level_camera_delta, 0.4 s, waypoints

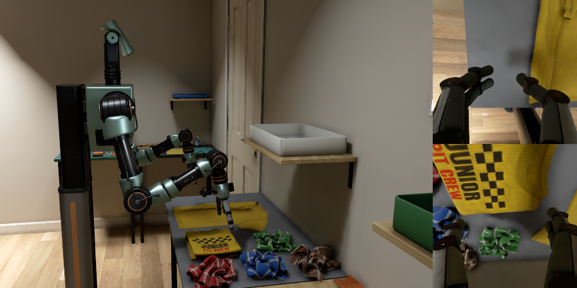R 42 540 1388, 16 99 5, -21 -2 98, 126, tips 0 -75 146, 12 74 147, -12 74 147. L -109 535 1900, 19 98 -2, 20 -6 -98, 35, tips 0 27 145, 12 -26 146, -12 -25 146. Base. Camera 1413, 0 18 98, 100 -1 0

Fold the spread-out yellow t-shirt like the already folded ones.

R499498506499500500500 L499502506499500500500t500500500i500500500m500500500 B508603499
